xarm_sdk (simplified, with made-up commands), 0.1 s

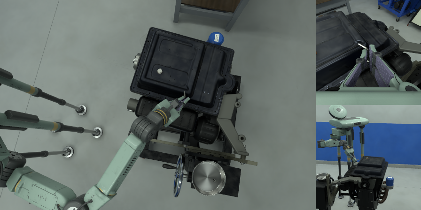R 397 730 1025, -8 80 -60, 100 10 -1, 4. Camera 476 552 1885, -14 9 -99, 56 83 0
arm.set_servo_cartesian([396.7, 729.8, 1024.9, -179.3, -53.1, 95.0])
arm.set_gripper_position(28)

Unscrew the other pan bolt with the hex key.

arm.set_servo_cartesian([399.5, 730.3, 1024.9, -179.4, -53.8, 110.6])
arm.set_gripper_position(0)
